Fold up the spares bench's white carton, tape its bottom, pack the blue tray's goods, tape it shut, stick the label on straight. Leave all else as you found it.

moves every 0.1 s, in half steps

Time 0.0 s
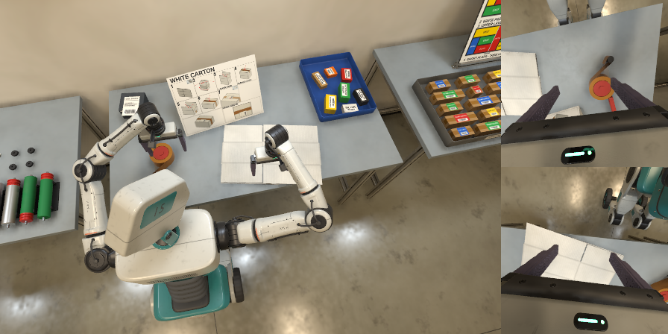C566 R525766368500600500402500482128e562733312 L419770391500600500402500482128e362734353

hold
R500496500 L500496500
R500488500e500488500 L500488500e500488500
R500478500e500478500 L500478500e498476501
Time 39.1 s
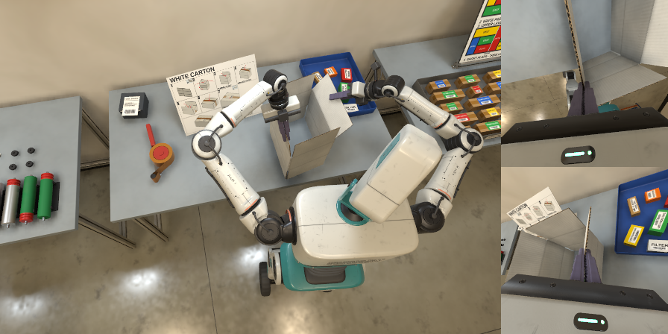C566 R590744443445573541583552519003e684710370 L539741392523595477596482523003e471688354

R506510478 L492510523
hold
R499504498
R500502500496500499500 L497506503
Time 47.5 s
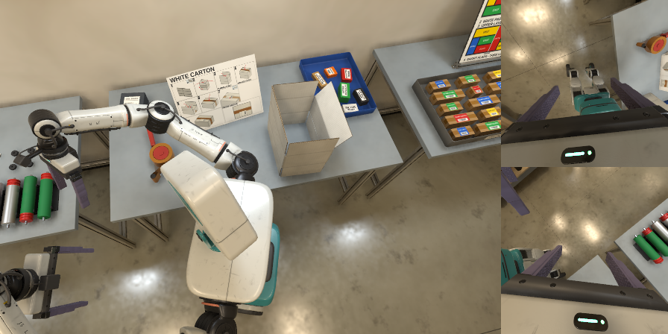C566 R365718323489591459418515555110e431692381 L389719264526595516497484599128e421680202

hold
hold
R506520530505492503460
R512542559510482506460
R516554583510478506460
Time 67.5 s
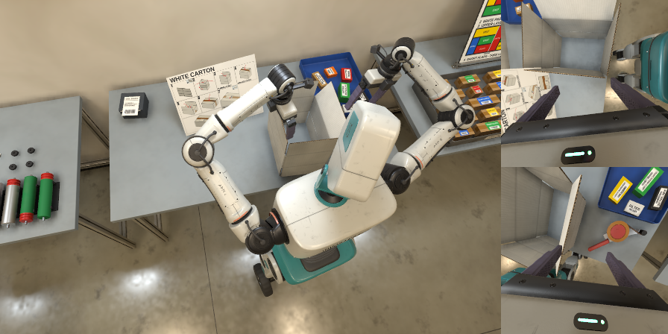C566 R610731425480598492590522539110e677701392 L534719396511598515540509409128e469677344

R417410506507448517500e438446539 L549506497
R410418505507446519500e431450537 L549506497
R405424507509444518500 L549508497
R396436513511444520500 L545510498
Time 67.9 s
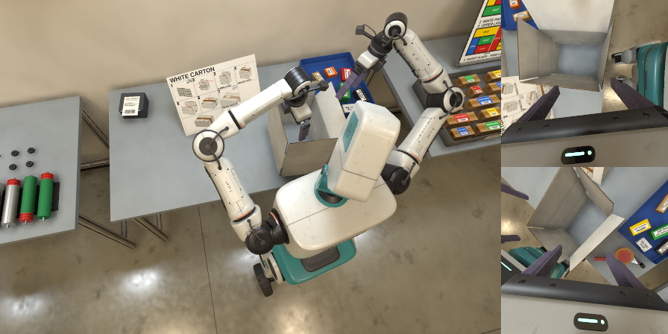C566 R591712427472595487562529573110e661689400 L545721395511598514540509409128e476676348

R389452517512442522500 L541514499500500500500
R384474525515438525500 L531522500
R385498535520436528500 L523528500
R395530542522438527500 L513530501500502500500
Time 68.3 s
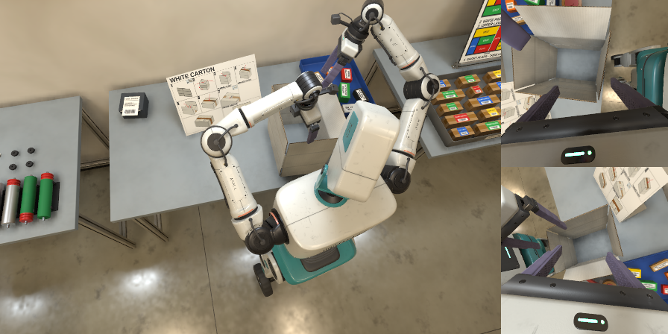C566 R566705432463591482516526595110e642686408 L552725395511598514540509409128e480676351

R411560548522442527500 L504532501e497506505
R435580552521450523500 L501532502
R456590551520460520500 L500532500
R475590538514474515500 L500530500
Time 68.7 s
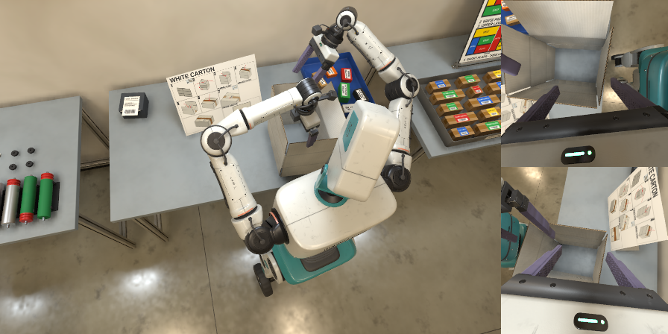C566 R551721443456587479475510596110e633695414 L552733395511598514540509409128e479678352

R489582522510486508500e517538508 L500528500
R499574511 L500524500
R501564502 L499518498
R502538501
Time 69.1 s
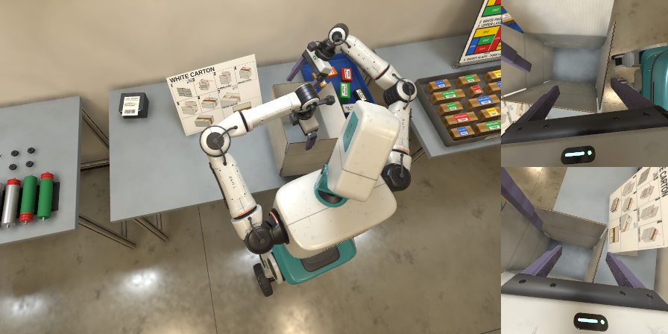C566 R549737445454586480468505595110e636703415 L552738395511598514540509409128e478680353

R502512499 L500502500
R500500500
hold
R500500500 L501500502
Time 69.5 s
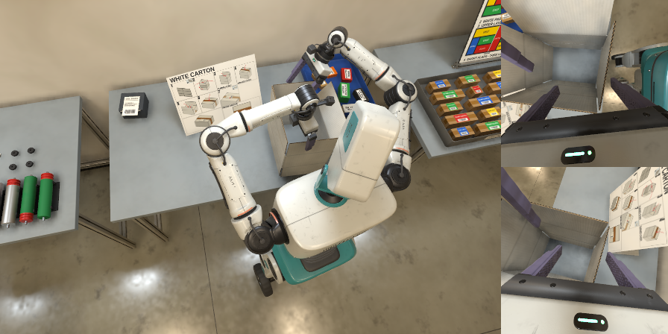C566 R549739445454586480468505595110e637704415 L552738395511598514540509409128e478680353

R502500493 L499500511
R504500484 L497500519
R506498478496498499500 L496498524507498502500
R505498474493498498500 L497494526514500507500
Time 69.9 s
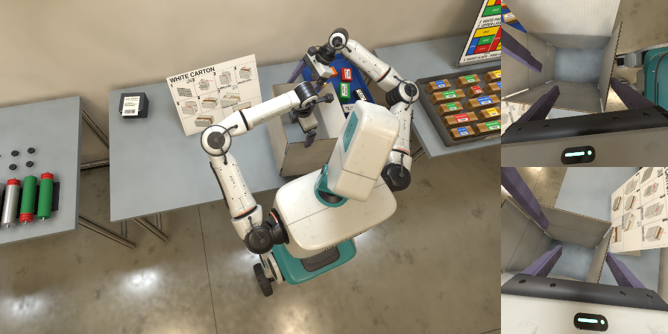C566 R550739443454586479468506595110e639704415 L552738399510598516540511409128e479681353

R506500467489500497500 L496492530519500509500
R507504463486500495500 L493496537523500510500
R507508465484500494500 L492502539525500510500
R507514465481500493500 L492510539521500509500
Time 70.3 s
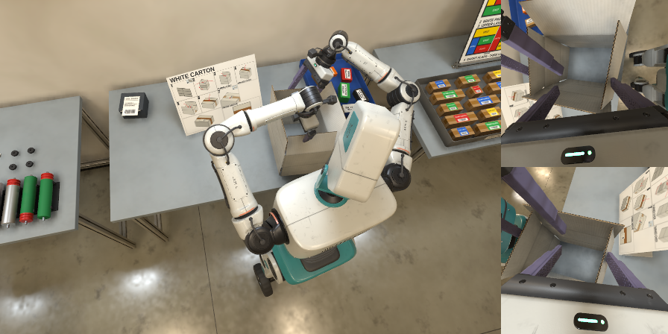C566 R551739436456586473469513594111e640705415 L551737405504595529538526411128e481678352

R508520467481498493500 L491522537514498507500
R506526469484498494500 L493532535
R505528472486500493500 L493538529
R506532476486500493500 L494540524
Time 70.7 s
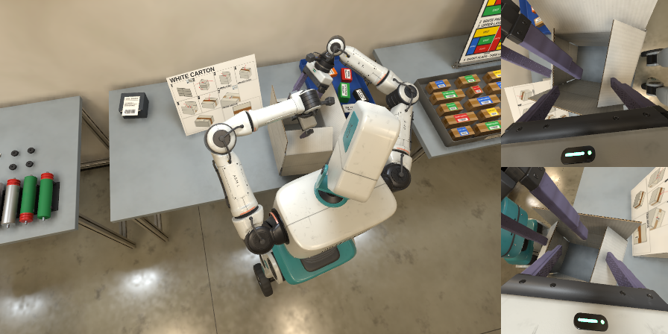C566 R552743429460584463469526592110e640707415 L550742413501593537538534414128e482680354

R507536480489500497500 L495538520501502498500
R506540482 L494540518501504496500
R505538486 L495544514495504489500
R504534491 L495546512485502483500
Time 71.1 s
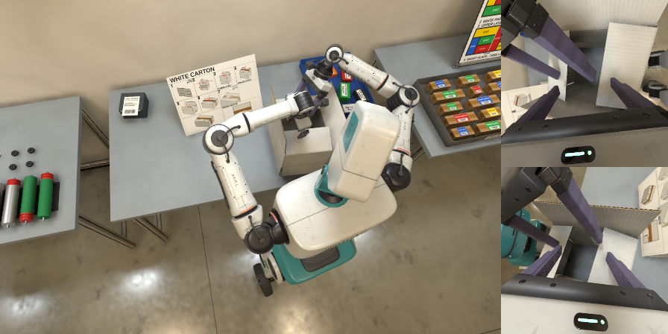C566 R553749425460582460469529591110e643711415 L549750417507593535538530413127e479686356

R502530493 L496542509477502483500
R501524496 L498538507473502484500
R501518498 L499532504473500484500
L501526502476500486500
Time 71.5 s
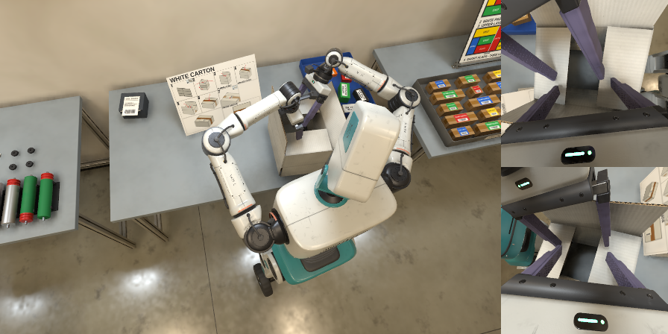C566 R553753424460582460470529591110e644712415 L548757418519597516540507408128e477696360

L501518502486500493500
hold
hold
hold
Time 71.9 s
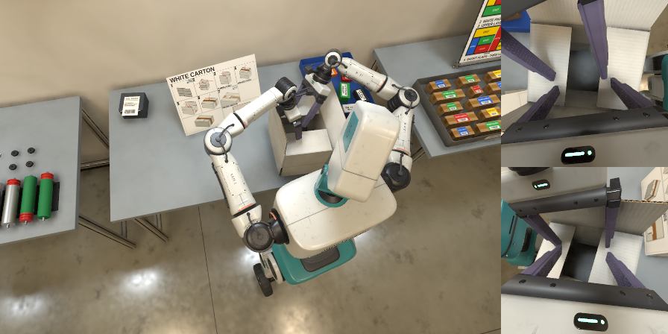C566 R553753424461582459470530590110e644712415 L548759418522597509540500408128e478698361

R500466500499500498460e494478500
R502428501501500502500e495464497
R515404509503506512500e524468488
R535400515504512522500e554478477
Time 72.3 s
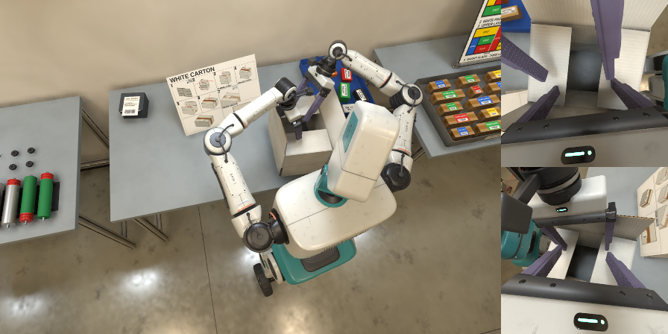C566 R555740425457581461471528591107e645707414 L548759418522597510540500408128e478698361

R566414524505512526500 Le499494498
R592438527507512525500
R605460530508510523500
R611480528506508521500
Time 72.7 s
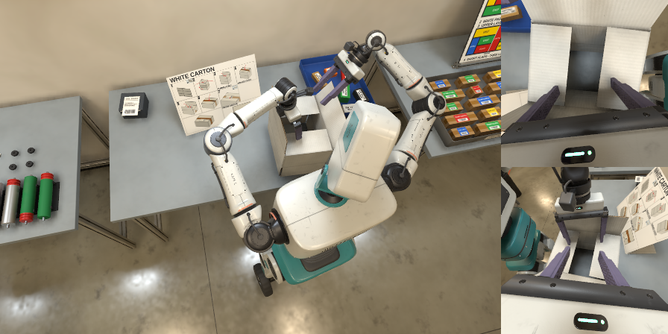C566 R573725430439574470475518595070e664708404 L548759418522597510540500408128e478697361

R611498528506508521500
R611512528508508523500
R606530526509506525500
R591548521509506525500
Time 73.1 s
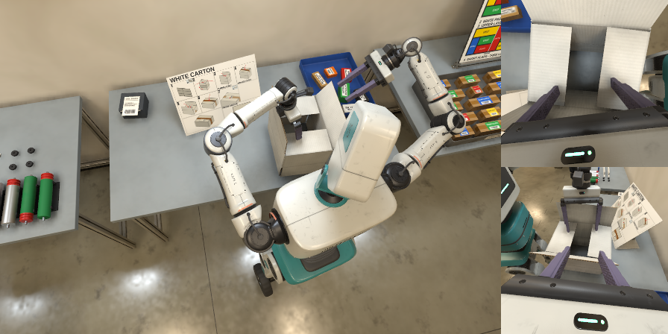C566 R598728436425563478478508597070e681715390 L548759418522597510540500408128e478697361

R549566514508506523500
R507576502507504519500
R476570496
R461552494
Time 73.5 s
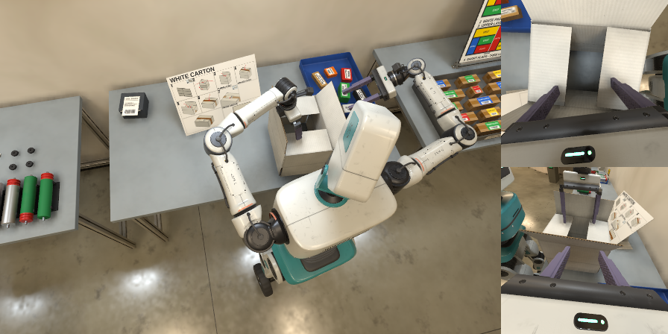C566 R602743437416553484481500598070e688718380 L548759418522597510540500408128e478697361

R452518492501500496500
R452486490501500489500
R452474490505500474500
R452476492506500461500e463482549
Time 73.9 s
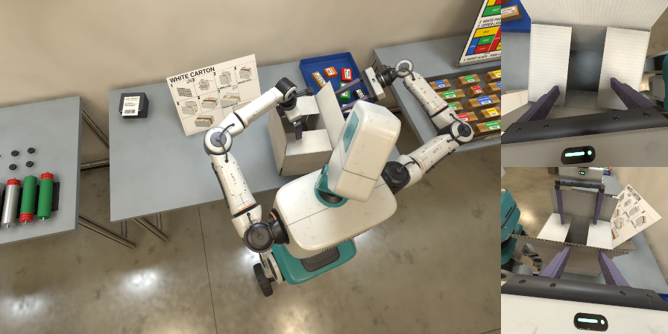C566 R592742435422561485481500598070e685718385 L548759418522597510540500408128e478697361

R448482493505500472500e464480545
R444492490
R446504490
R446514490501500502500 L504504501499500498500
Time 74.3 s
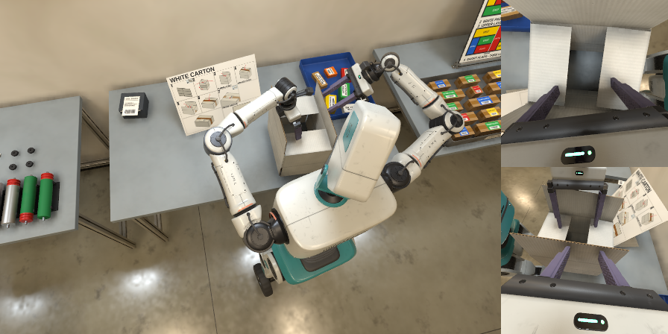C566 R580740433431571486481500598070e679715393 L548759418521597510540500408128e478697361

R449524489
R454532490
R463538493
R474542495
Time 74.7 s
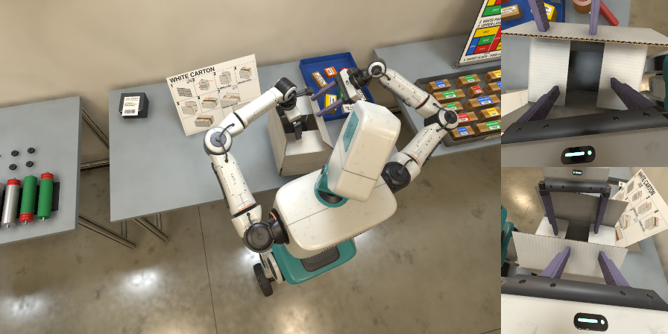C566 R570746431430570487481500598070e676716396 L548759418522597510540501408128e478697361

R480542495
R482546496
R487554497
R491560498
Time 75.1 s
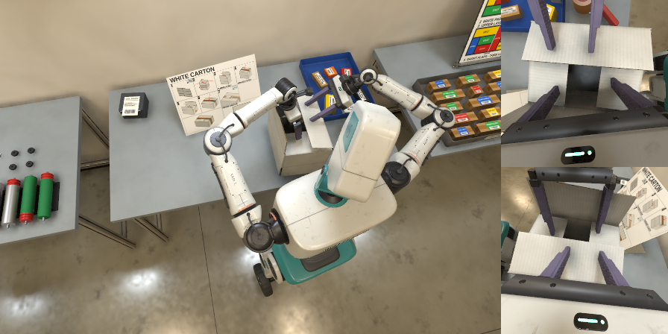C566 R566754430430570487481500598070e674719397 L548759418522597510540501408128e478697361

R498544501
hold
R502518501 L502502499
hold
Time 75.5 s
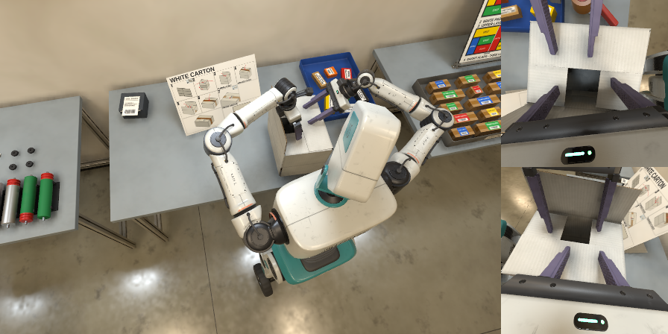C566 R565757430429569487481500598070e674720398 L548759418522597510540500408128e478697361

R504518501 L500498500500500500460
L501482502500500500460
L501460502500500500460
L499432498500504494500
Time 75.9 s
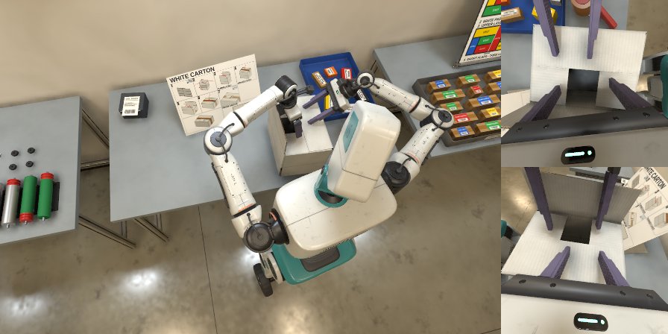C566 R565757430429569487481500598070e674720397 L548755418522597510540500408109e479696360

L497408495503508487461
L480396489505512478500
L464396481507516471500
L443408474509518464500
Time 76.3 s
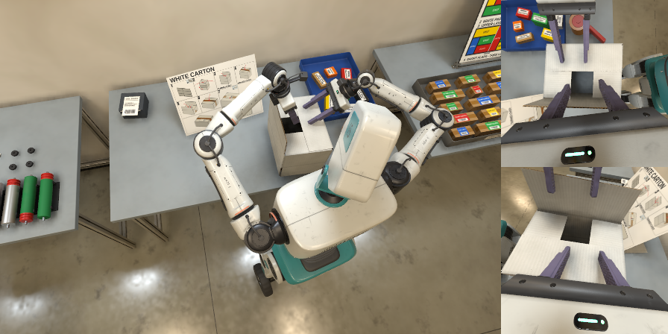C566 R565757430429569487481500598070e674720397 L544733415538592511531498405070e470692354

L426430470509518463500
L412468474511516458500
L412508482513512455500
L438546494509506463500
